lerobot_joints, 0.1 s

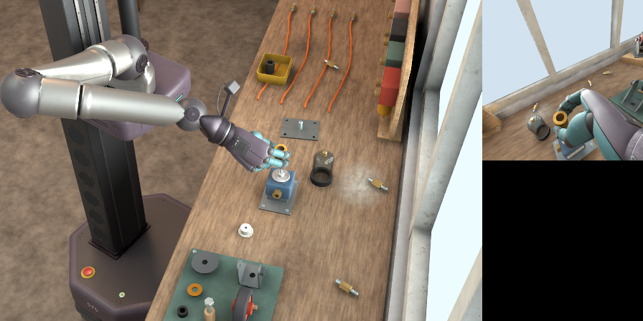R joints 83 70 87 126 63 -21 -67, 526 9 154, 29 73 -62, 93 -38 -1, 21, tips 15 29 124, 23 64 125, 6 65 125, -10 43 56, -22 42 51. Torso joints 683. Base. Camera 1037 -911 1179, -39 58 -71, 82 57 1
{"j1.pos": 83.4, "j2.pos": 70.0, "j3.pos": 86.6, "j4.pos": 126.3, "j5.pos": 62.8, "j6.pos": -21.5, "j7.pos": -67.1, "grip.pos": 21, "thumb_x.pos": 15.0, "thumb_y.pos": 28.8, "thumb_z.pos": 123.6, "index_x.pos": 23.4, "index_y.pos": 63.5, "index_z.pos": 124.8, "middle_x.pos": 6.5, "middle_y.pos": 65.4, "middle_z.pos": 125.4, "ring_x.pos": -9.8, "ring_y.pos": 42.9, "ring_z.pos": 55.7, "little_x.pos": -21.8, "little_y.pos": 41.7, "little_z.pos": 51.1, "t1.pos": 682.5, "forward.pos": 0.0, "left.pos": 0.0, "turn_left.pos": 0.0}

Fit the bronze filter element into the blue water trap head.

{"j1.pos": 80.0, "j2.pos": 68.8, "j3.pos": 84.8, "j4.pos": 126.1, "j5.pos": 61.3, "j6.pos": -25.7, "j7.pos": -66.8, "grip.pos": 6, "thumb_x.pos": 17.9, "thumb_y.pos": 53.9, "thumb_z.pos": 114.6, "index_x.pos": 21.5, "index_y.pos": 51.6, "index_z.pos": 120.9, "middle_x.pos": 5.8, "middle_y.pos": 50.5, "middle_z.pos": 119.4, "ring_x.pos": -9.9, "ring_y.pos": 43.1, "ring_z.pos": 55.3, "little_x.pos": -21.3, "little_y.pos": 41.2, "little_z.pos": 51.8, "t1.pos": 681.6, "forward.pos": 0.1, "left.pos": 0.0, "turn_left.pos": 0.0}
